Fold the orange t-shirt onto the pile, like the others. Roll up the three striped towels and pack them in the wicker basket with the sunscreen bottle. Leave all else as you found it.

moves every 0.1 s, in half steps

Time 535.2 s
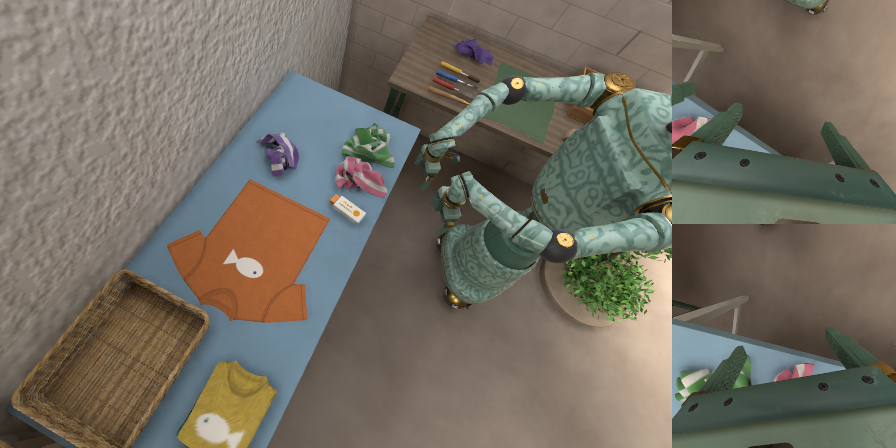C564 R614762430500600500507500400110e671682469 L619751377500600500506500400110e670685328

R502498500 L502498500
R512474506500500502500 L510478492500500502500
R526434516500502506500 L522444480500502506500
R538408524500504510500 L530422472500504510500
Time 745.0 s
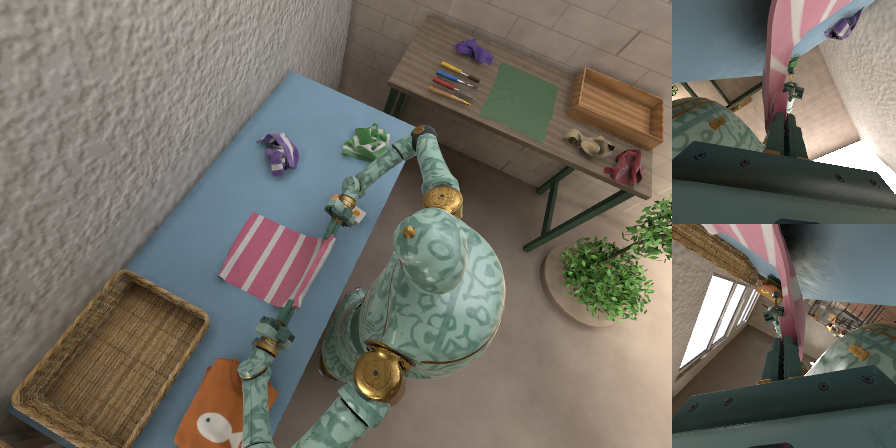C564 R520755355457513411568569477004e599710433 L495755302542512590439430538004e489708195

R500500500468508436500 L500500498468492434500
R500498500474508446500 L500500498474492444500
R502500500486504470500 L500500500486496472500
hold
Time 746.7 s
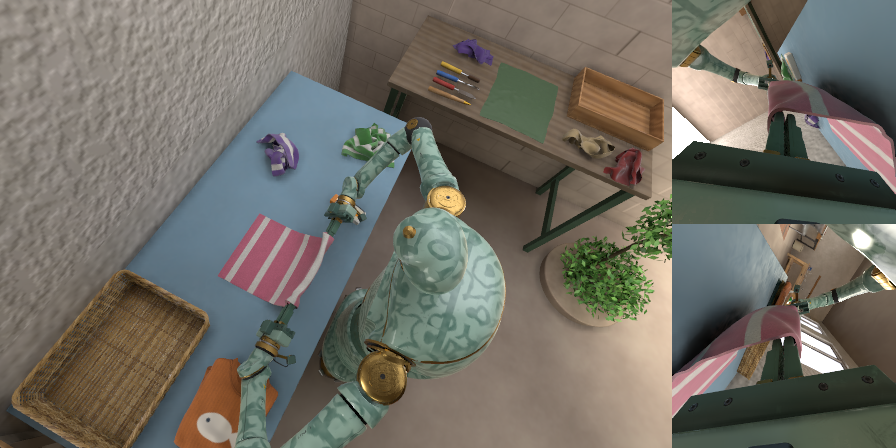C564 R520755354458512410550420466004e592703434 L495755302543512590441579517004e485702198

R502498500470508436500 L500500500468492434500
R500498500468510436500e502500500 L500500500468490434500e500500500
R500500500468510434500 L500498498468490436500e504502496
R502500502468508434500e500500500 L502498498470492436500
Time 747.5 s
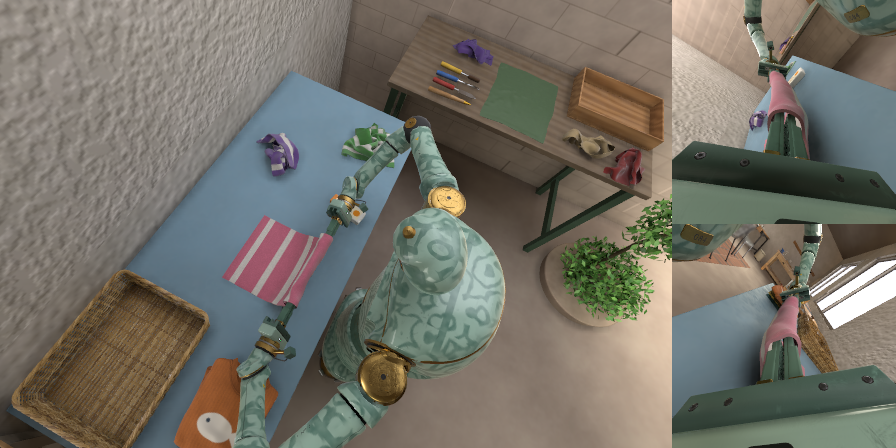C564 R520754354458512410454412510004e590702435 L495755302543512589537588471004e485702199

R502500500468510434500 L500500498468490436500
R502500502470508440500 L502500498472492440500
R500498502482504464500 L500498500482496462500
hold
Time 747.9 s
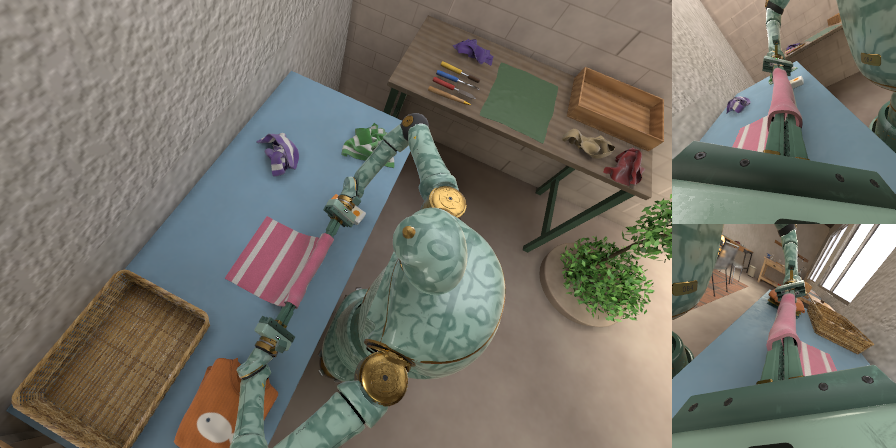C564 R520754355458512410428436526004e587699434 L495755302543512589565564460004e483700201

R502500500500500498500
hold
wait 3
R512514494504500494500 L512516494492498500500
R522530490508502488500 L522532488486498500500
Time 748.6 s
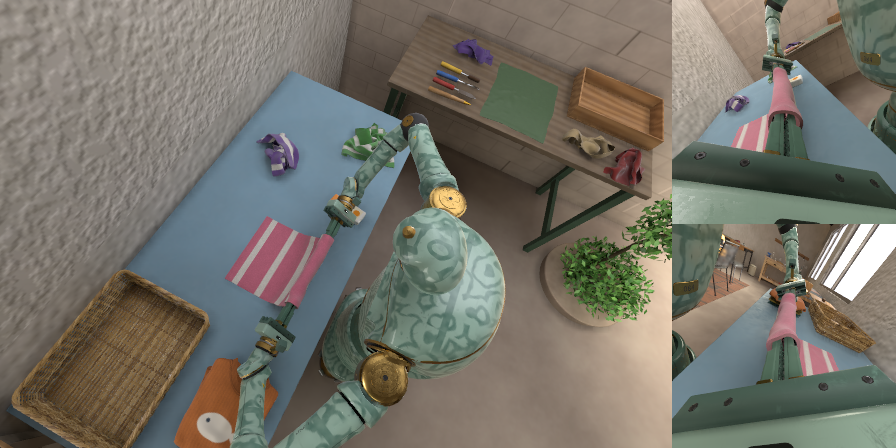C564 R521756354458514410426437525004e587699434 L496756301543514589565563459004e483700200

R526536488510502488500 L526536486484498498500
R528536488510502488500 L526536486482498498500
R528538488510502486500 L524536486482498500500
R526536488510500486500 L524538486484498500500
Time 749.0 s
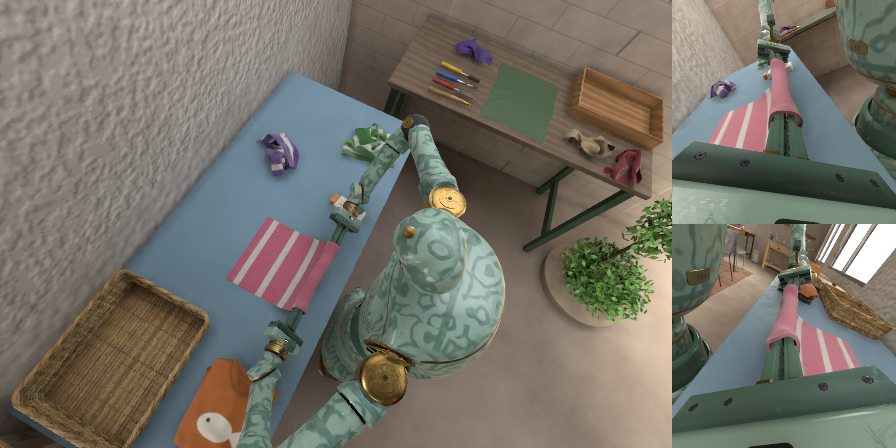C564 R527764351458524413421443522004e588701434 L501765299541525588567557452004e484700199

R520536490510500486500 L520538490484498500500
R516538494510502486500 L516538492482498500500
R516538494510502486500 L514538492482498500500
R516536494510502486500 L514538492484498500500
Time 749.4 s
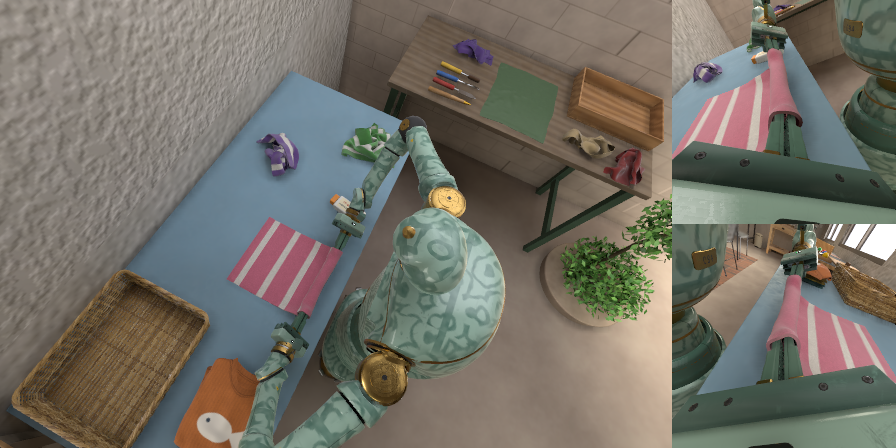C564 R530773349460535415416449519004e587702434 L505773297540535585568551447004e483701201

R516536494512504488500 L516538492484498500500
R514534494510504488500 L514534492484498500500
R510522498506502492500 L508520494488498500500
hold
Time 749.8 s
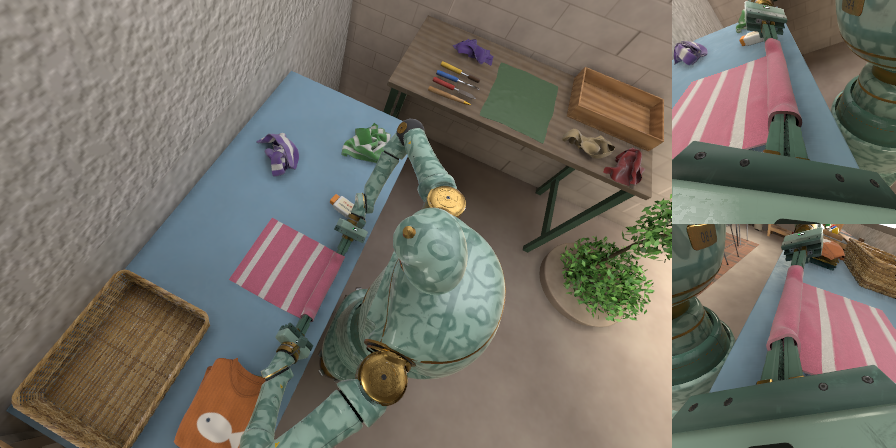C564 R533779348461542418413455518004e586705434 L508780296539543582568546443004e482703203

L500500498
L500500498500500500500
hold
hold
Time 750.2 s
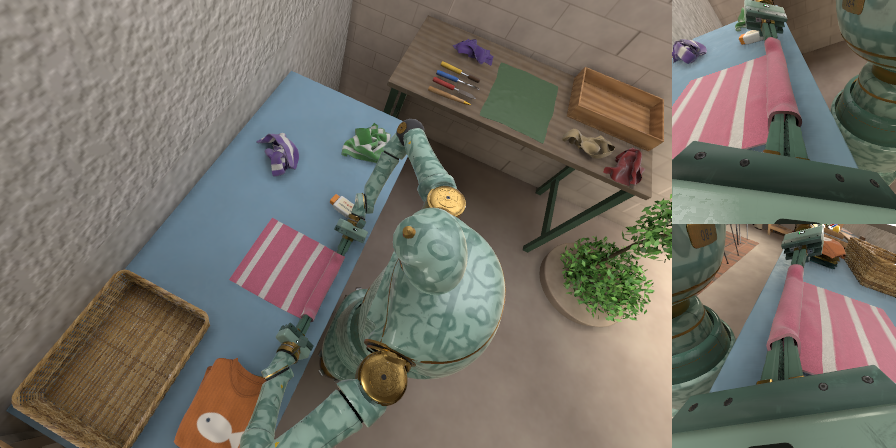C564 R533780348461543419413455518004e586705434 L508780296539544581569545443004e482703203

R500498502500500500510 L498498498500500500510
R500498502500500500506 L498498498500500500506
hold
R500500500
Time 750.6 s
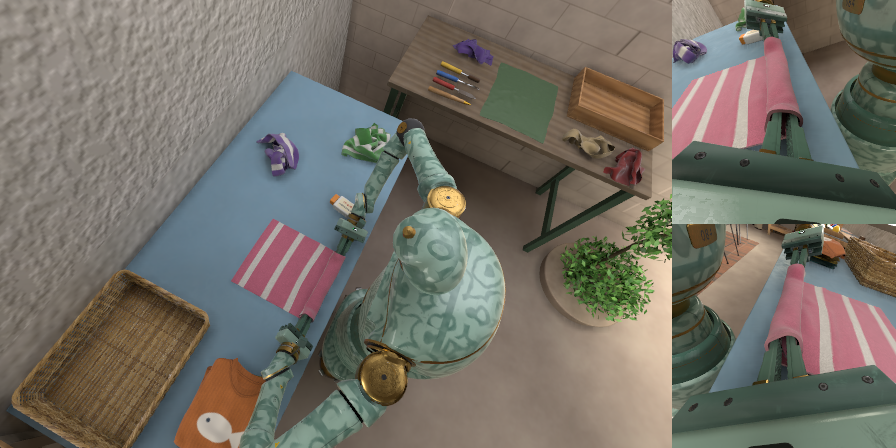C564 R533780348461543419413455518009e586704434 L508780295539544581569545443009e482703203

L502500500
hold
R502498500 L500498500
R504494506502498504500 L498494494502502504500
R506490510504496508500 L496490488504504508500
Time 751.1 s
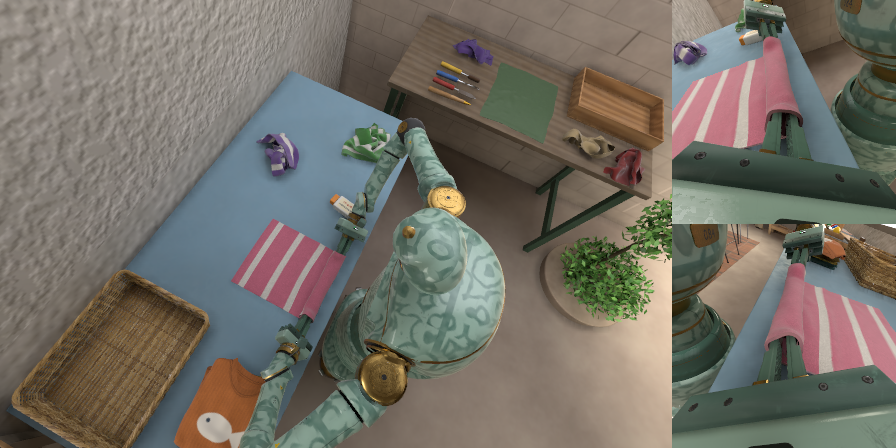C564 R533779349461543419413453516009e586704434 L508780295539543581567547443009e482702202

R506488512504494510500 L494490486504506510500
R508490512504494508500 L494490486504506508500
R506490514506494508500 L494490486504504508500
R506488512504496510500 L494488486504504510500
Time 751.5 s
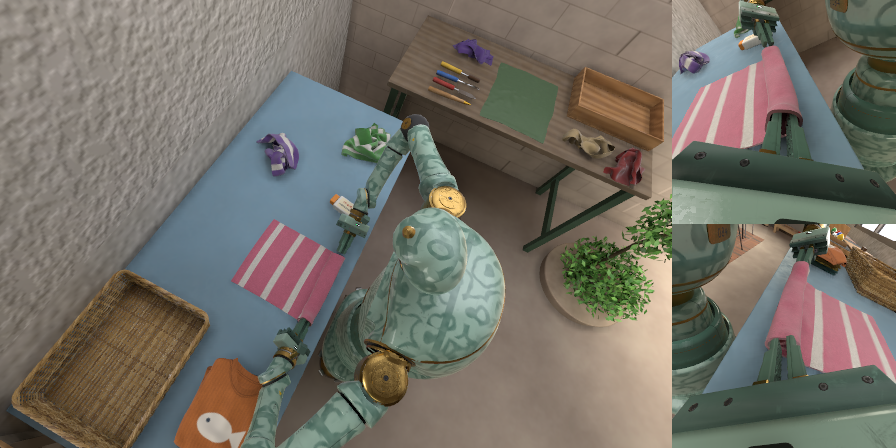C564 R535777352462544419416447511009e588700434 L506778292539544581562553442009e484700199

R508488512504496510500e520492502 L494488486504506510500
R508492512504494508500e518492502 L494490488504506508500
R504494508 L498496492
hold
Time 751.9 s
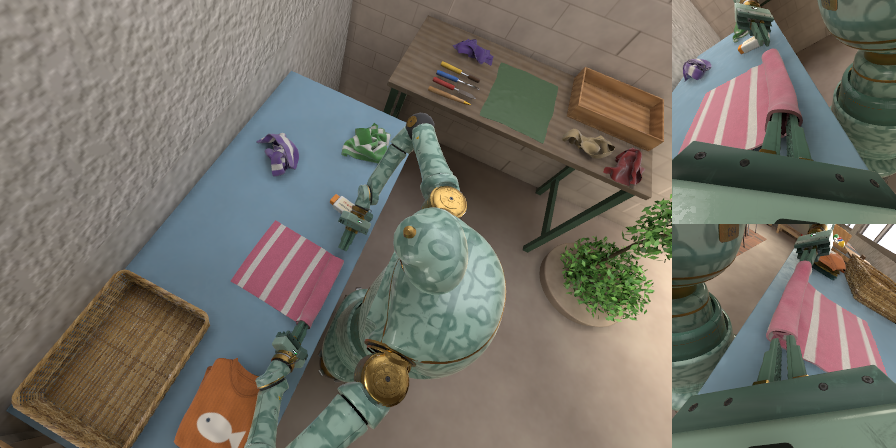C564 R536775354462543418419442508009e592699435 L505776289539544581557558441009e486698197

hold
hold
L500498500500500502500
R500496498502500502503
R498482496506494514500
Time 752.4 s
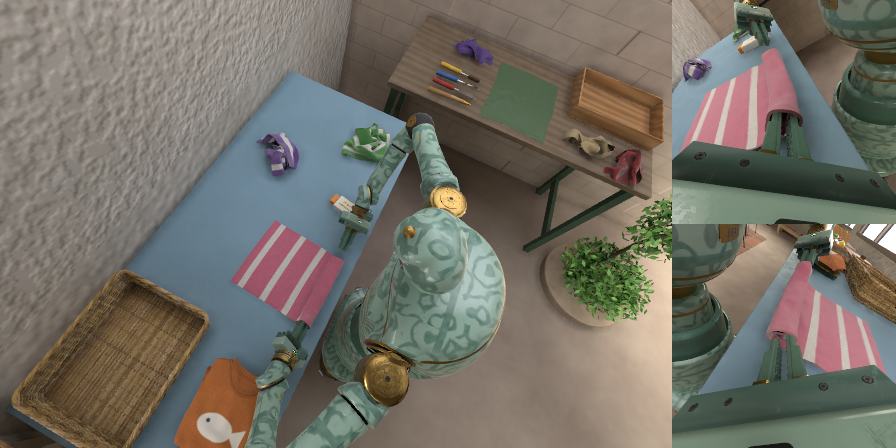C564 R536775354462544419419442507010e592698435 L505776289539544581557558441009e486698197

R498466496508488524504
R498458496510486528500
R498456494510486528500
R498458492510486528500
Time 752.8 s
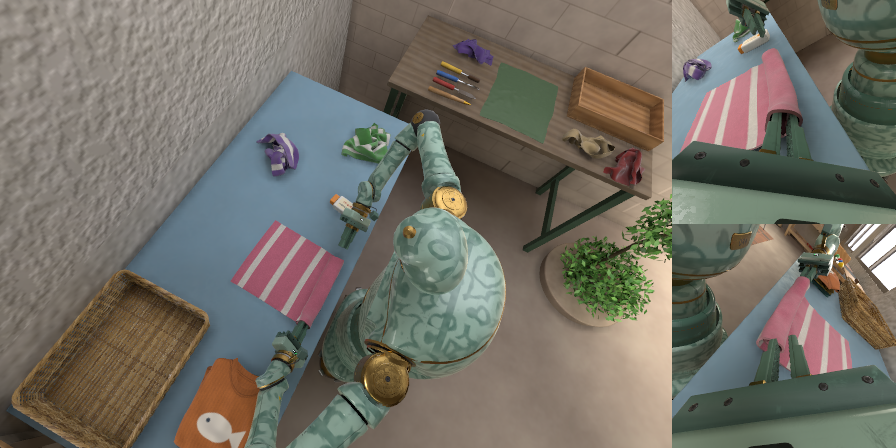C564 R535767353461542418432427495014e596695435 L505776289539544581557558441009e486698197

R498462494512484532506e524494500
R498476498520476548500
R500490498528468564504
R502498498534466570500e522524496
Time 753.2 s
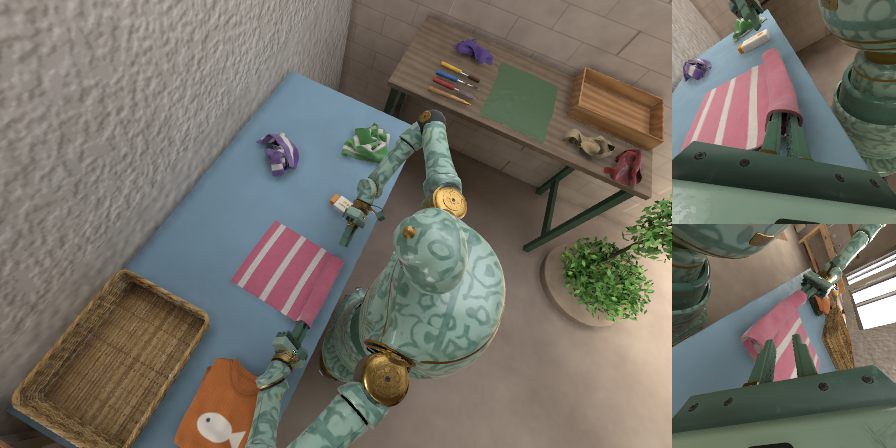C564 R535761352461541417465410472024e601695435 L505776289539544581557558441009e486698197

R502500500534464572504e530526498
R502500502534464574500e528526496
R500500502536464574504
R500500500536464572500
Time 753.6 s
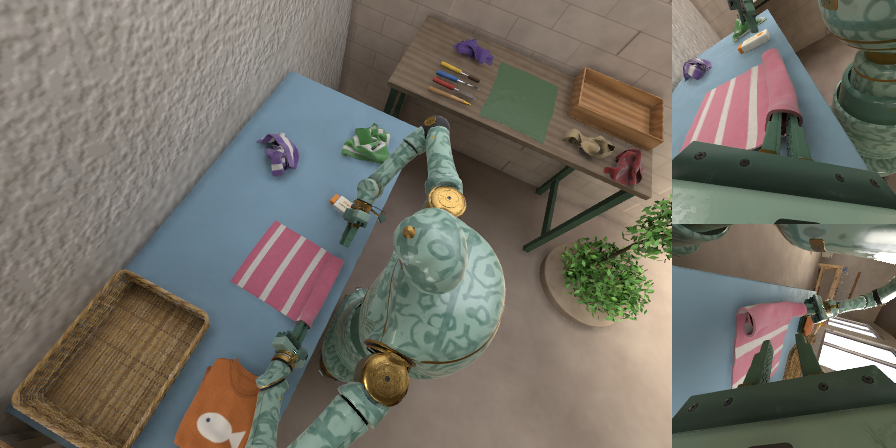C564 R535761353461541417528420447032e606700435 L505776289539544581557558441009e486698196

R500500500534464572504
R500500500534464572500
R500500500534464572504
R502498500534464574500
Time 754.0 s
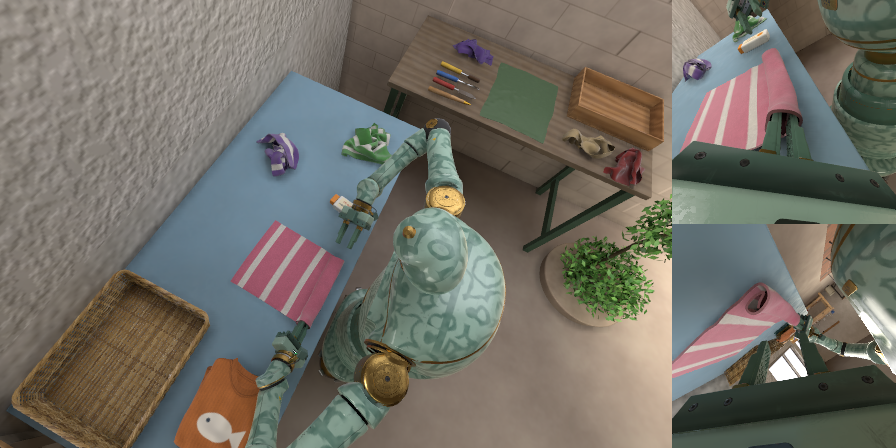C564 R535761353462541417577465447040e608703434 L505776289539544581557558441009e486698196

R502498500536466574504
R500500500536466574500
R500500500536464574503
R500500500536462574500
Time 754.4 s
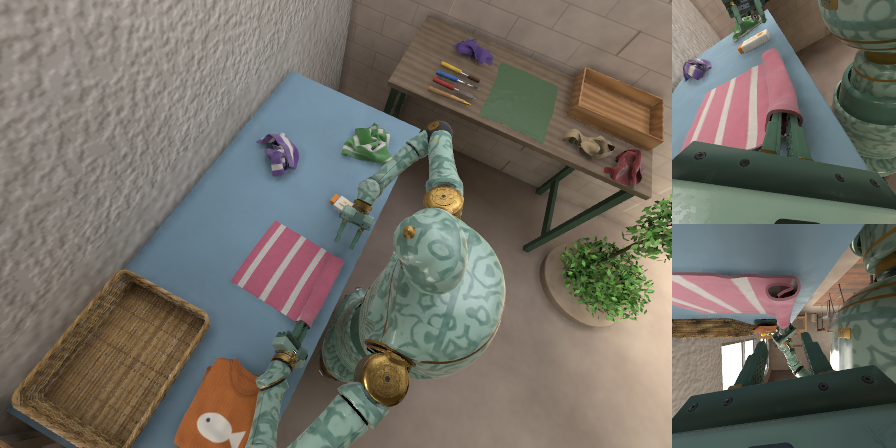C564 R535761353461541418591527470047e610704433 L505776289539544581557558441009e486698196

R500498498536462574504
R502498498536462576500
R502500500536462576504
R500500500536462576500
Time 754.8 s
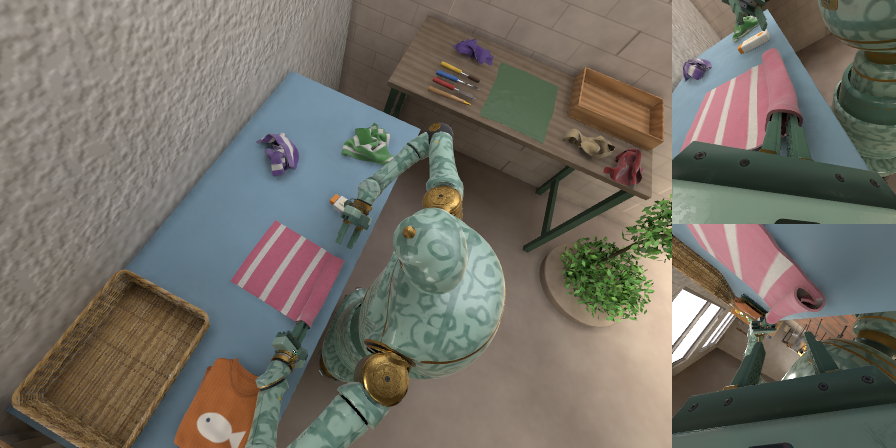C564 R535761352461541418563577509055e611706433 L505776289539544581557558441009e486698196

R500498500536462578504
R500498500536462578500
R500500500536464576503
R502500500536462576500
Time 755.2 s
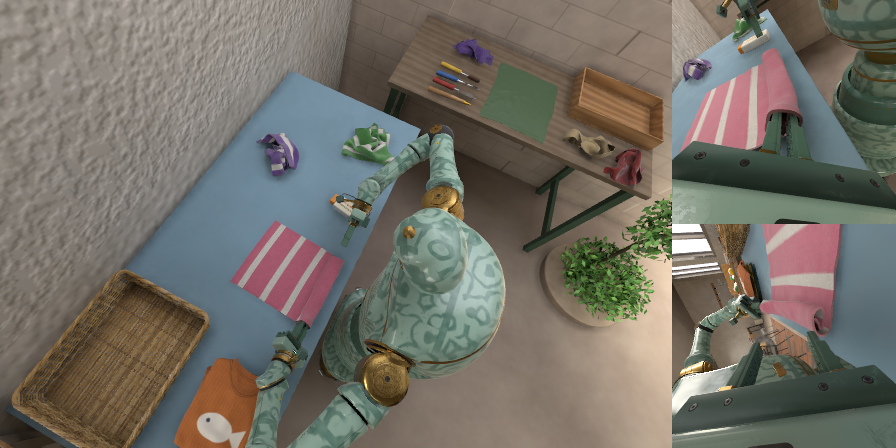C564 R535761353460541418503590543062e613708432 L505776289539544581557558441009e486698196

R502500498536462576504
R500500500536462578500
R500498500536462578504
R500498500536462576500
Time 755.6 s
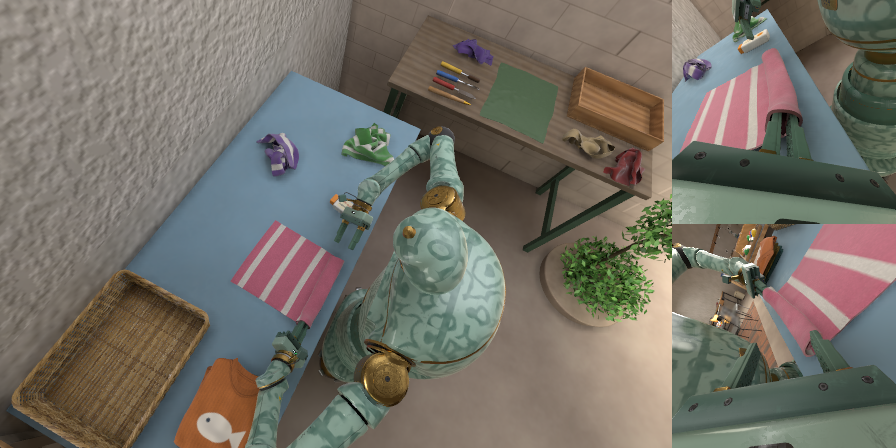C564 R535761353460540417442558556070e614709432 L505776289539544581557558441009e486698196

R500502496536464572500
R496518488530472552500e484510502
R492532478522482530500
R490538474518486520500
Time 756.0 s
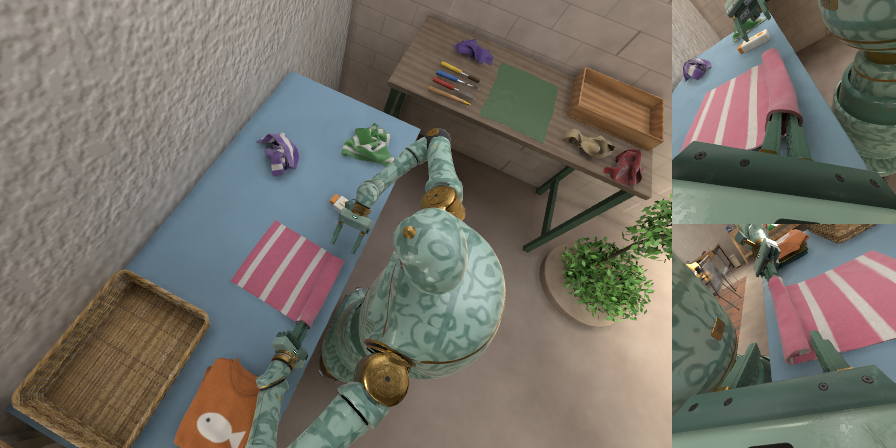C564 R534765350461543418414516549070e611712432 L505776289539544581557558441009e486698196

R490538474518488518500
R490536476520488518500
R492534478518488518500
R496522486510492510500
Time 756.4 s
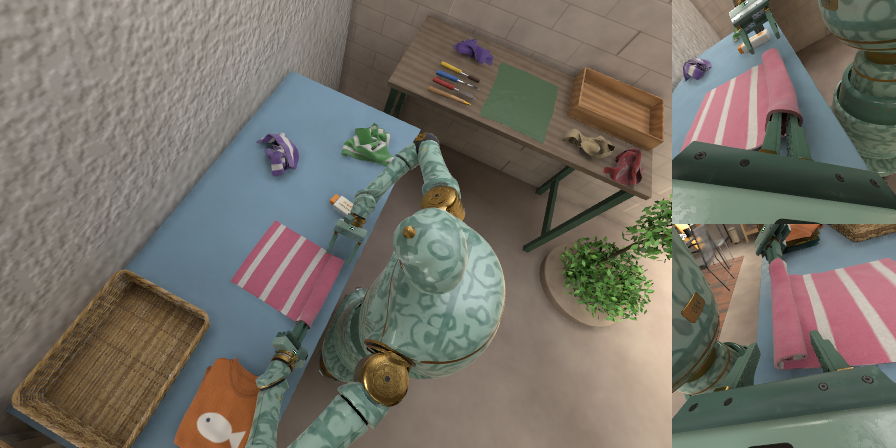C564 R531773344463548421409497541070e603718431 L505776289539544581557558441009e486698196

R500508496504498502500
hold
hold
R500510496
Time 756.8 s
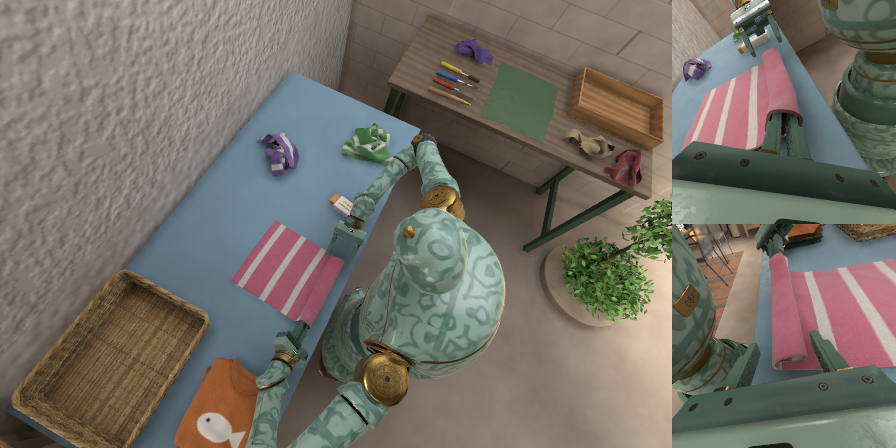C564 R531775344463549421409496540070e602718431 L505776289539544581557558441009e486698196

R498520494
R498524494502500502500
R498524494
R500522492
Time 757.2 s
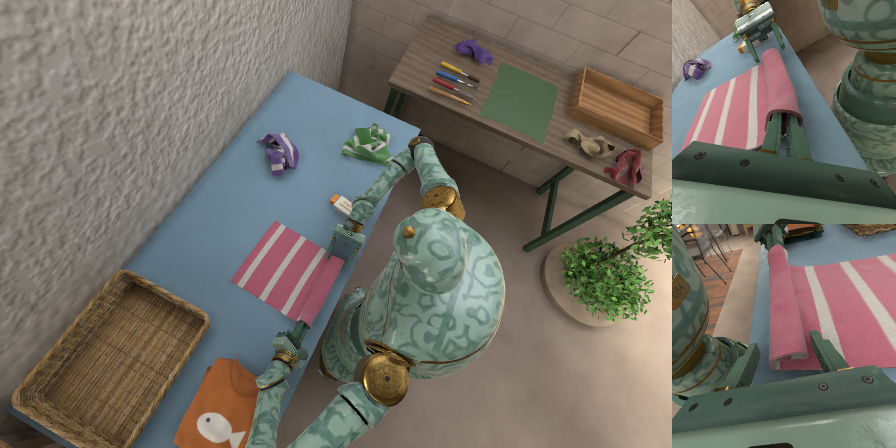C564 R531780342463550422409494540070e600721430 L505776289539544581557558441009e486698196

R500522494500498502500
R500514496
R500504498500500500500
hold
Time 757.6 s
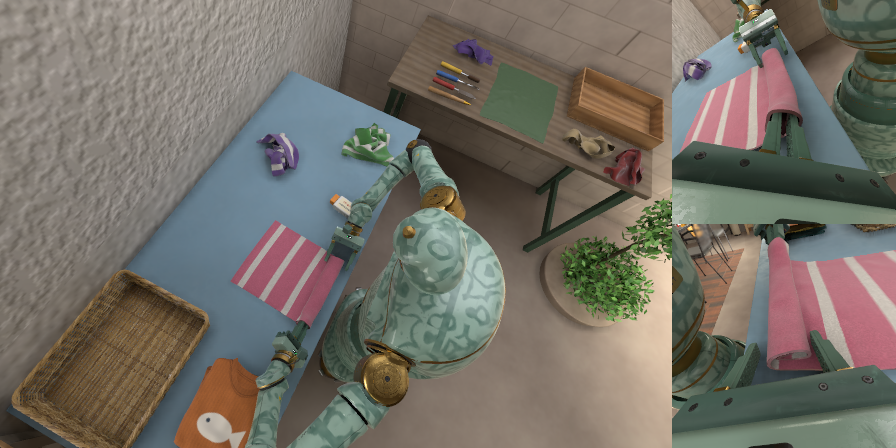C564 R531783341463549421408494539070e599724429 L505776289539544581557558441009e486698196

R500498500500500500490
hold
hold
hold
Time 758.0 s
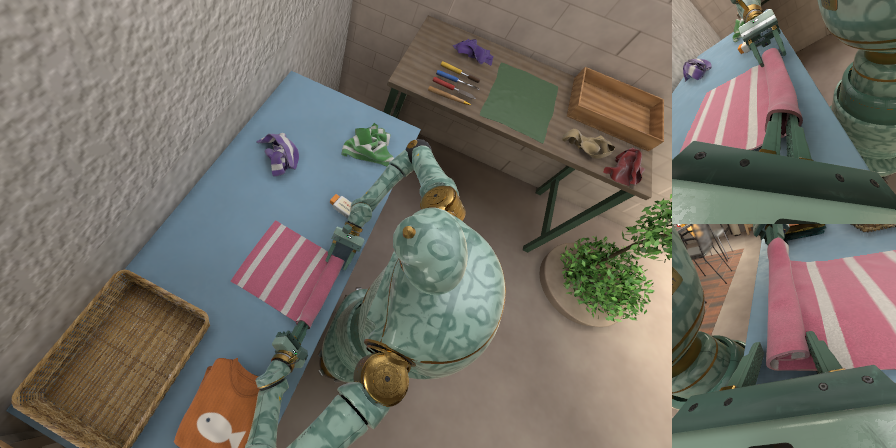C564 R530783341463549421408494539060e599724429 L505776289539544581557558441009e486698196

R500500500500500500490
hold
hold
R502500500500500500490
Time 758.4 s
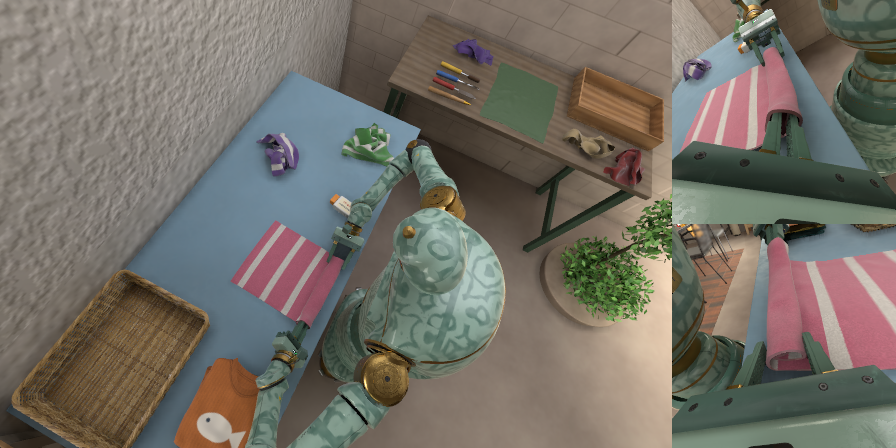C564 R530783341463549421408494539050e599724429 L505776289539544581557558441009e486698196

hold
hold
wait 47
R500498500500500500490
hold
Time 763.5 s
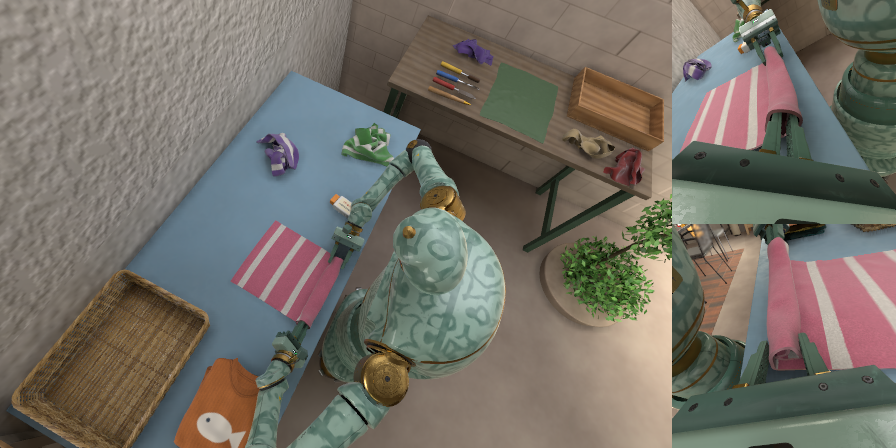C564 R530783341463549421408494539039e599724429 L505776289539544581557558441009e486698196

hold
hold
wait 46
R500500500500500500490
hold
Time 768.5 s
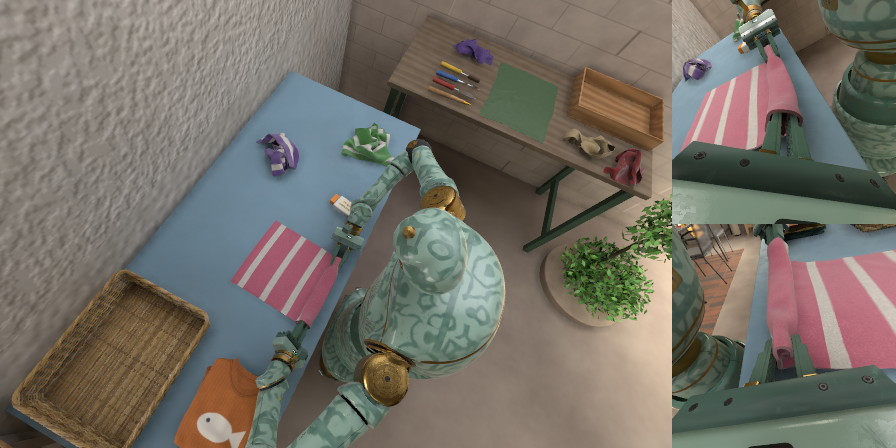C564 R530783341463549421408494539021e599724429 L505776289539544581557558441009e486698196

R502500500500500500496
hold
hold
R500500500502500500490
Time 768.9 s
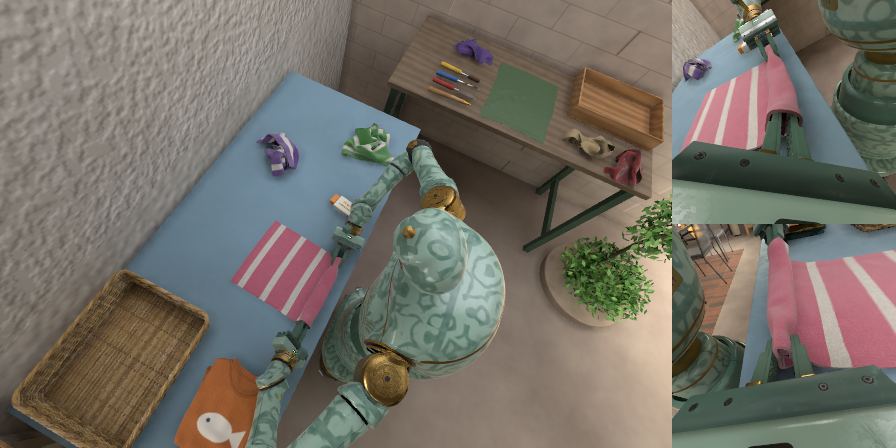C564 R531783341463549421408494539013e599724429 L505776289539544581557558441009e486698196

hold
R500500500500500500500
hold
R500500500500500500494
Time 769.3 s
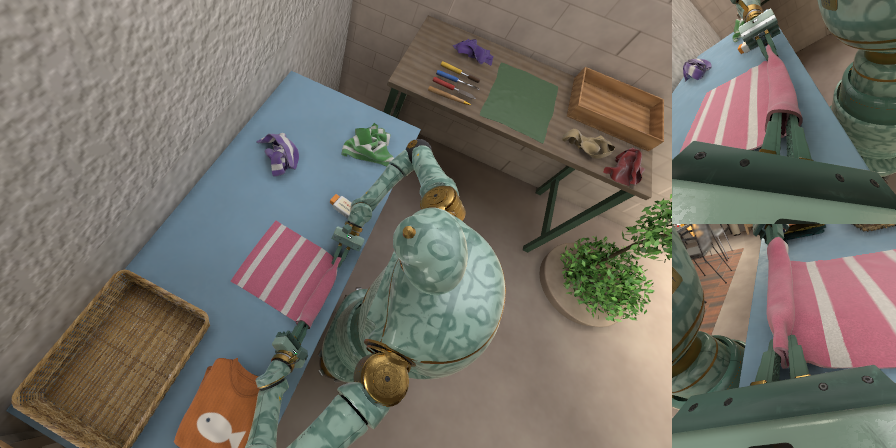C564 R530783341463550421408494539010e599724429 L505776289539544581557558441009e486698196

R500500500500500500494
R500500500500500500495
R500500500500500500495
R500500500500500500495
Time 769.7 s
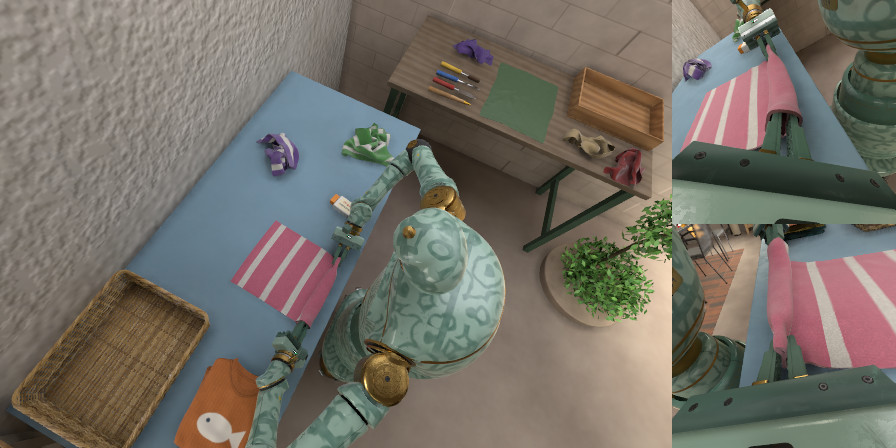C564 R530782341463549421408494539010e599724429 L505776289539544581557558441009e486698196

hold
hold
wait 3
R504500506 L500502500
R506500514 L500502500502500502500
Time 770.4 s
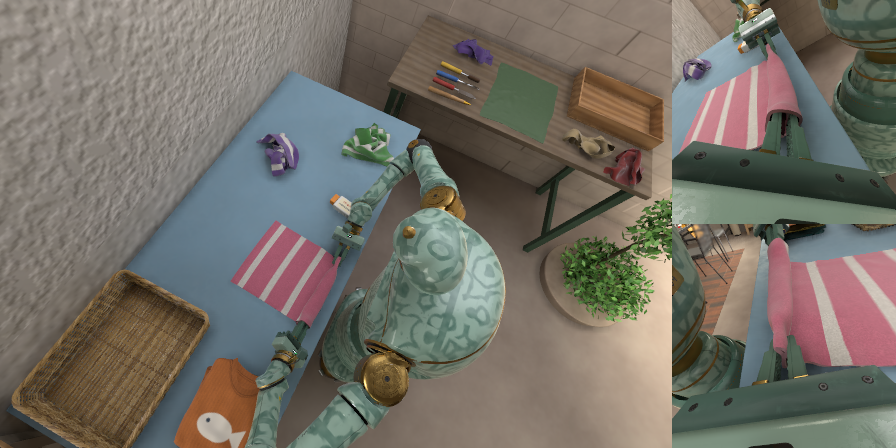C564 R531782342463549421408495539010e599723429 L505776289539544581557558441009e486698197

R508498516 L500502500502502502500
R510498516 L500504498502502502500
R508500516 L500504498
R506500514 L500504498500500502500
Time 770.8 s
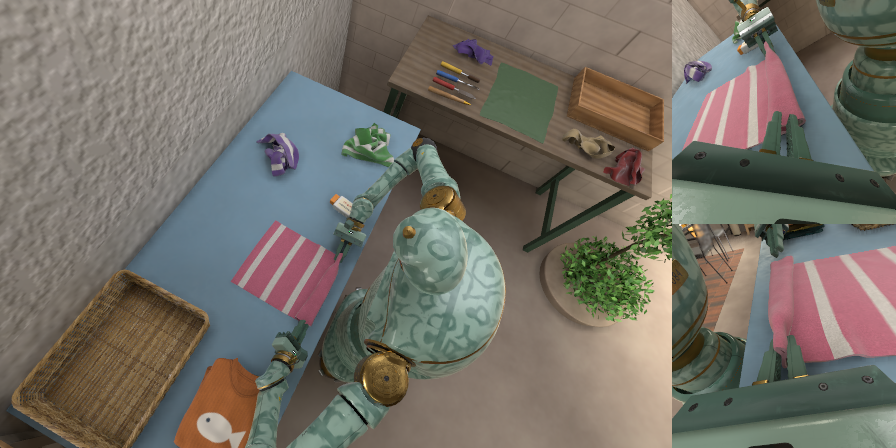C564 R532782346463549421408494539010e603722430 L505777289539543581555560442009e486699197

R506500508
hold
hold
hold
L502478504506506510503
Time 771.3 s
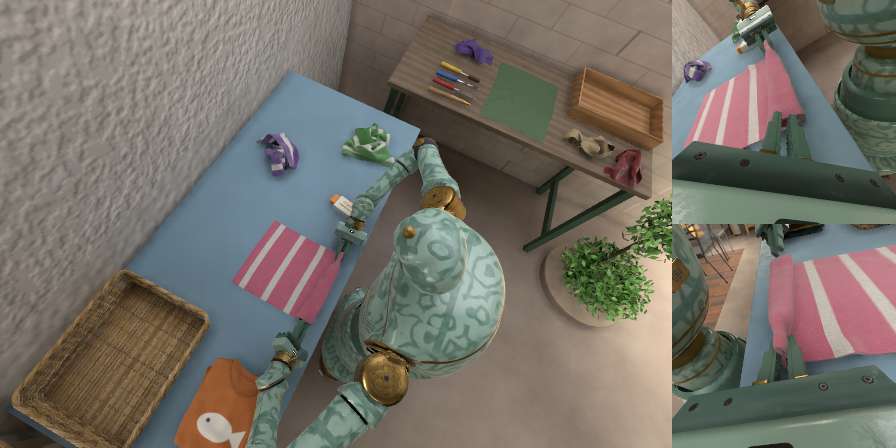C564 R533782346463549421408495539010e604722430 L505777289539544581555560442009e486699197

L504458506512512520505
L504452506514514524500
L504452508516514524500
L504452508516512522500
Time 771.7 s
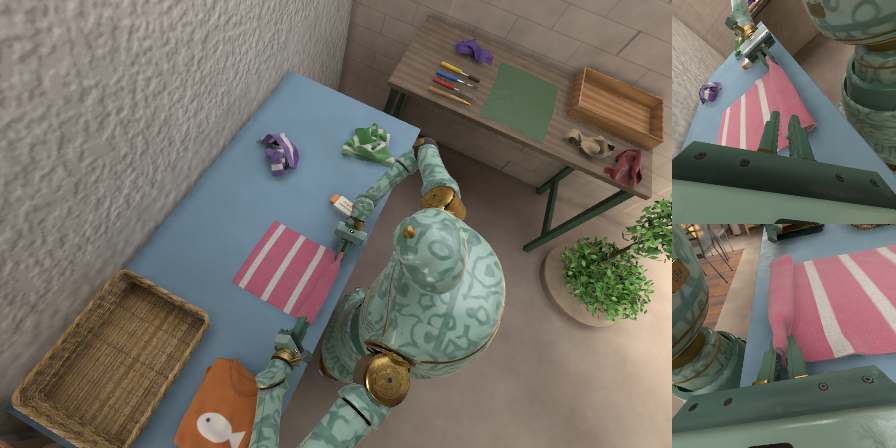C564 R533782346463549421408494539010e604722430 L506767291539542582538574444014e490695193

L504454508516514526506
L502472504524524544500e524512478
L502490502532532564504e524528482
L500498500536536570500e518524486
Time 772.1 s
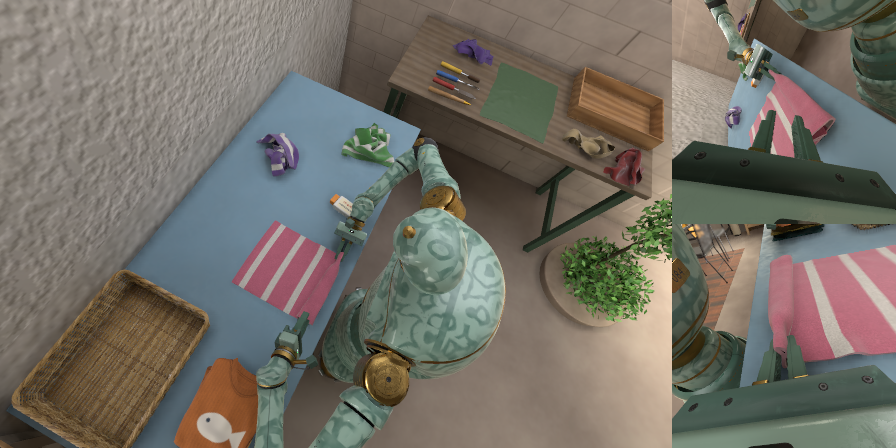C564 R533782346463549421408495539010e604722430 L506761292539541582500590455024e495697188

L500500500536536572504
L500500500536536572500
L500498500536536574504
L500500500536536574500
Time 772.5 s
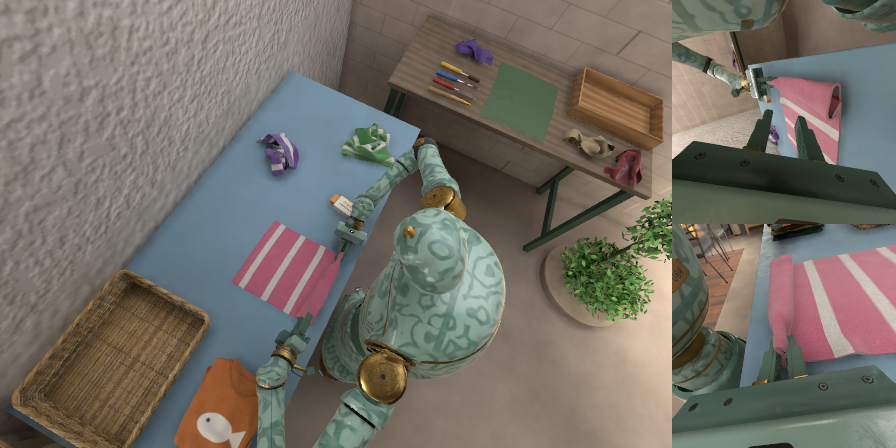C564 R533782346463549421408495539010e604721430 L506761292539541582442581488032e496700187

L502500500536536572504
L502500500536536572500
L500498500536536574504
L500498500536536574500
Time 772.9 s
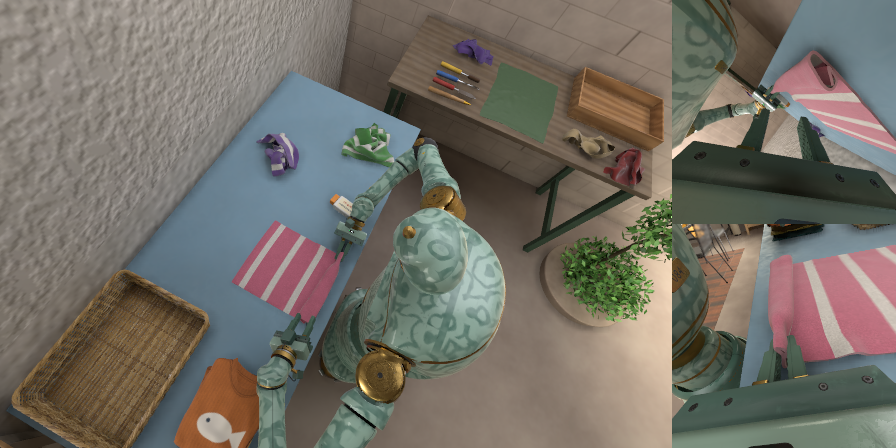C564 R533782346463549421408495539010e604721430 L506761292539541582410535526040e497701187

L500500500534536574504
L500500500534534572500
L502498500536536572504
L502498500536538574500
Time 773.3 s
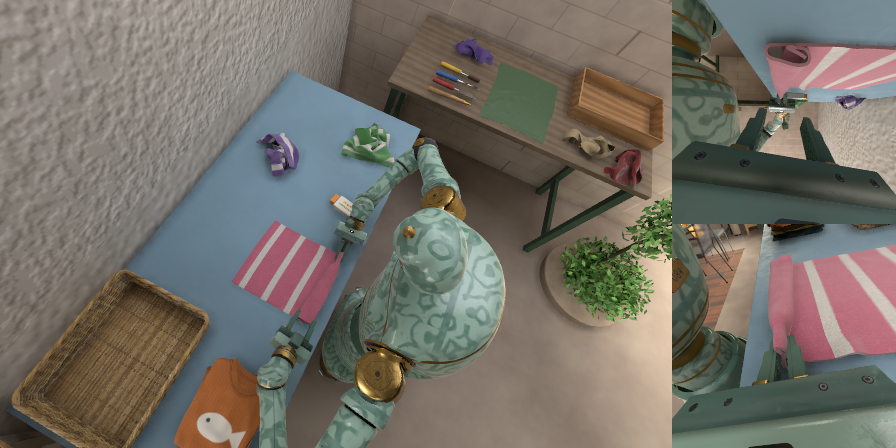C564 R533782346463549421408495539010e604721430 L506761292539541582415481550048e498702186

L500500500536538576504
L500500500538538576500
L500500498538536576504
L500500500538536578500e500498500
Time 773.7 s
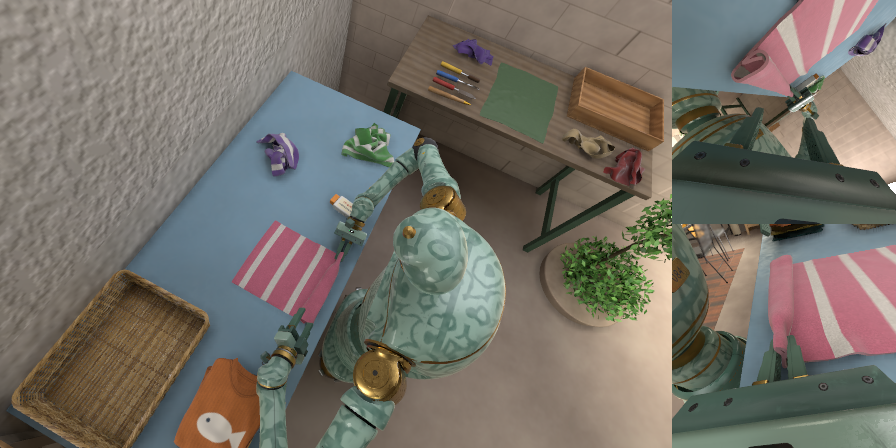C564 R533782346463549421408495539010e604721430 L506761292539541582467423554056e499703186

L500498500538538576504
L500498500538538576500
L502500500536538576504
L502500500536538578500
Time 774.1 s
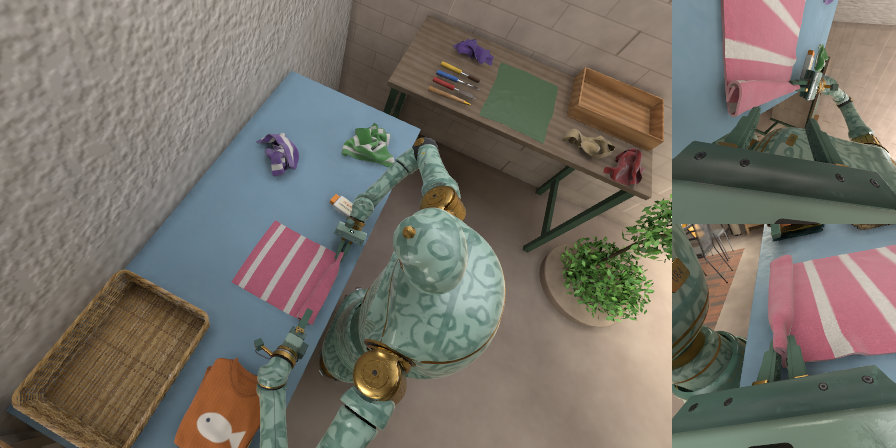C564 R533782346463549421408495539010e604722430 L506761292539541582532410530064e499703186

L500500500538538576504
L500500500538538576500
L500498500538536576505
L500498500538538576500
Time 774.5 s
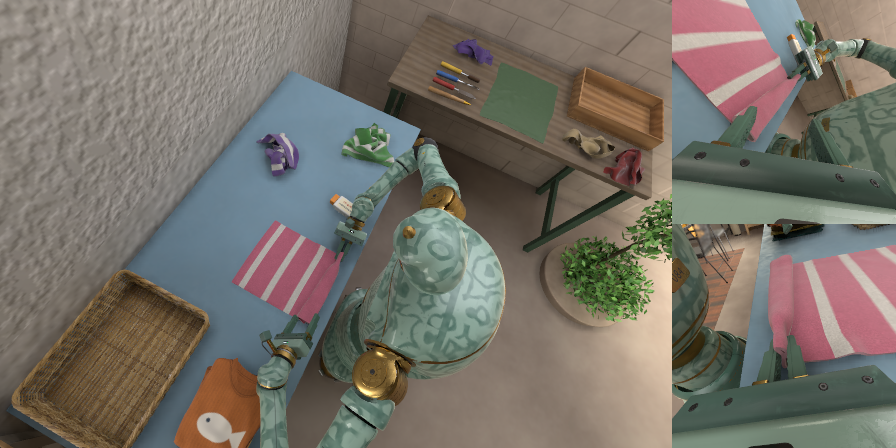C564 R533782346463549421408495539010e604721430 L506761292539541582576436495073e499704185

L502502500534536572500
L504518504522526554500
L506532508510518536500e484510514
L504538510504514528500
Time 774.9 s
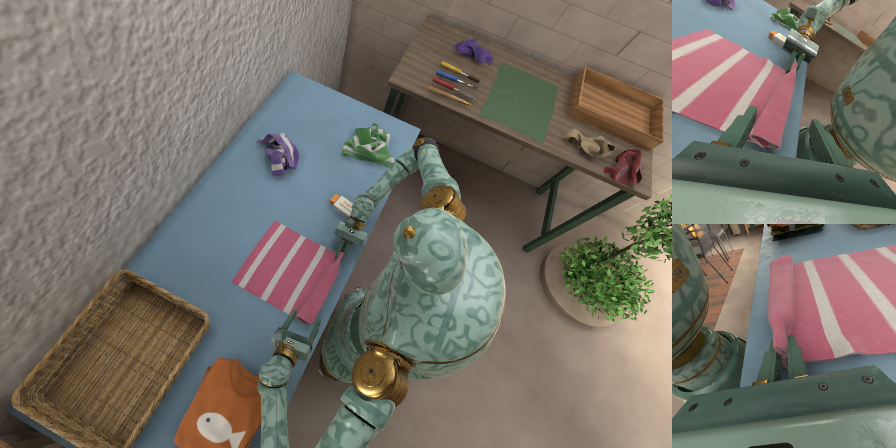C564 R533782346463549421408494539010e604721430 L507765293539543581592484464073e498706187

L504540508502512526500
L506542508502512526500
L504538508502512526500
L502522504
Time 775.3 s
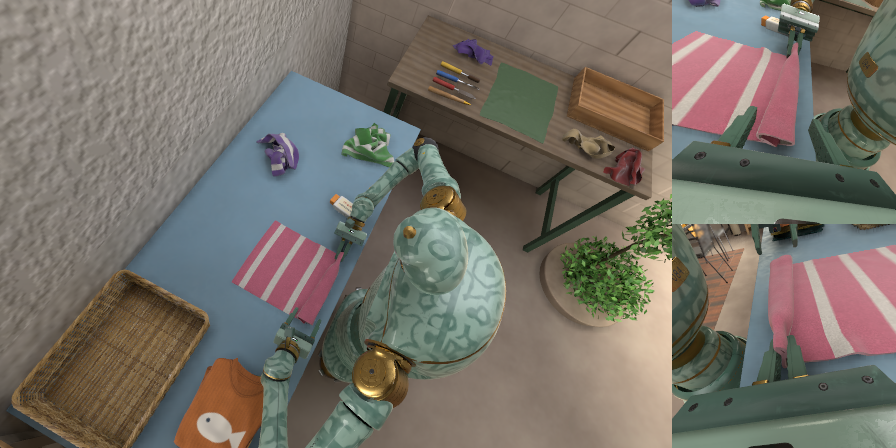C564 R533782346463549421408494539010e604721430 L507774295538549579589503455073e495710191

L502506502500502504500
L500500500
hold
L500500500
L502510500
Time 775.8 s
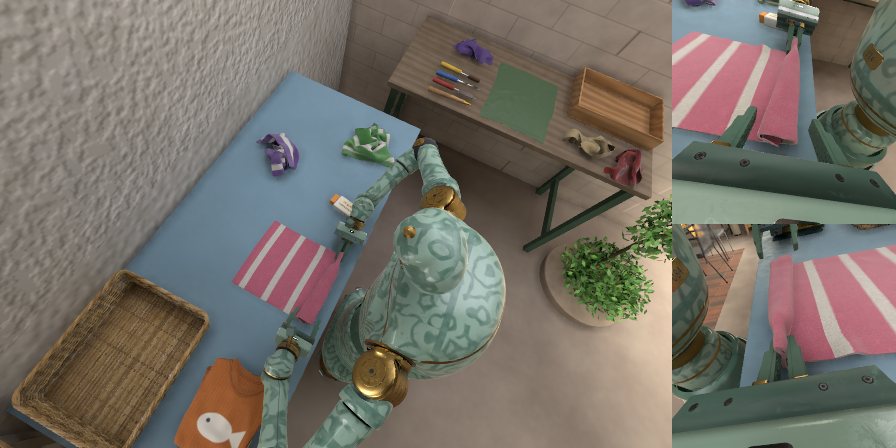C564 R533782346463549421408495539010e604721430 L507775295537550578589505455073e494710191

L504520502500500502500
L504524504
L502524504
L502522502500502502500
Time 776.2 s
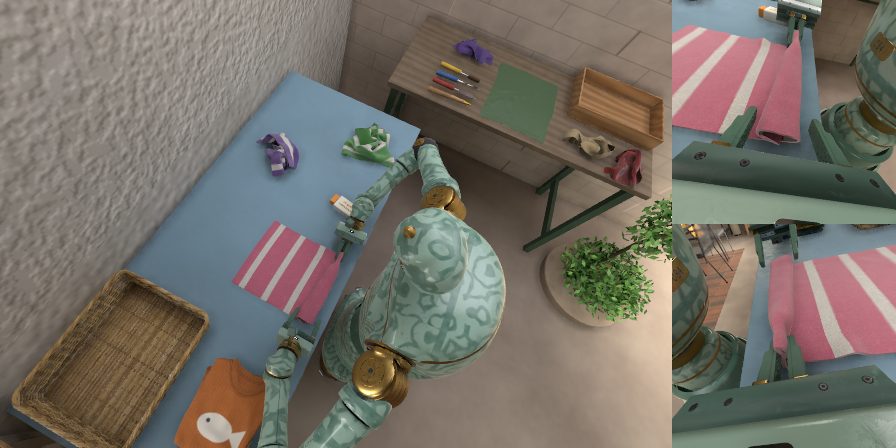C564 R533782346463549421408495539010e604721430 L508780296537550578589505455073e493713193

L502520502
L502514500
hold
hold
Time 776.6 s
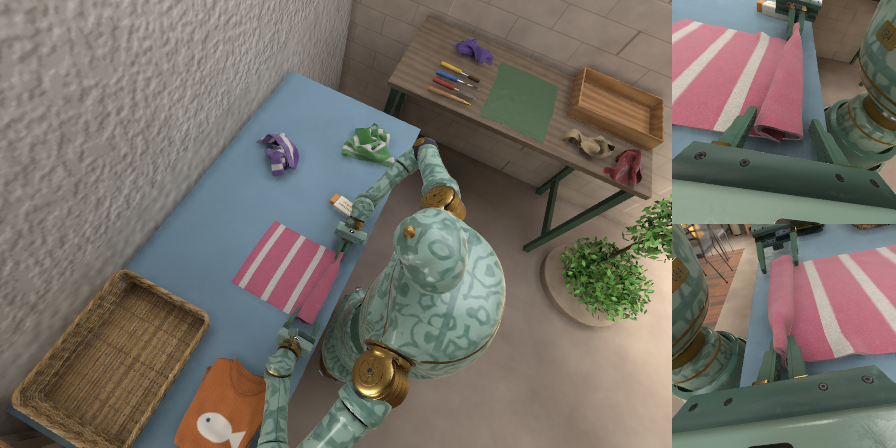C564 R533782346463549421408495539010e604721430 L508783296537550578588506454073e493715194

L500498500500500500489
hold
hold
hold
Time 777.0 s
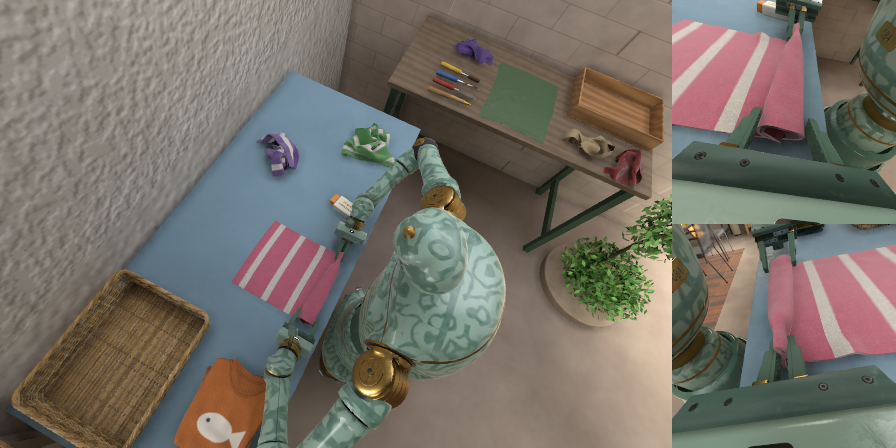C564 R533782346463549421408495539010e604721430 L508783296537550578588506454062e493715194

L500500500500500500490
hold
L502500500
hold
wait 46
